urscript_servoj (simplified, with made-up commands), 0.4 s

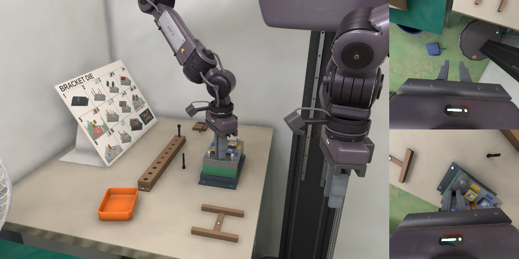R joints -2 69 -70 126 -29 -54 136, 132 -218 91, -1 0 -100, -49 -87 0, 10. L joints 86 37 -124 124 -60 -22 111, 299 138 185, 1 0 -100, -86 -50 0, 24. Torso joints 909. Camera 842 251 531, -72 -57 -39, -62 79 -1
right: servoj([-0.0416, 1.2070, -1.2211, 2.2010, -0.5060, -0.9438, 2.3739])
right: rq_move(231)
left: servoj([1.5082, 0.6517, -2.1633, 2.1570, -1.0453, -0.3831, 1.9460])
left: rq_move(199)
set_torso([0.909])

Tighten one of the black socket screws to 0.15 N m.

right: servoj([-0.0556, 1.2041, -1.2084, 2.2024, -0.5029, -0.9489, 2.6753])
right: rq_move(196)
left: servoj([1.5077, 0.6523, -2.1639, 2.1565, -1.0443, -0.3839, 1.9448])
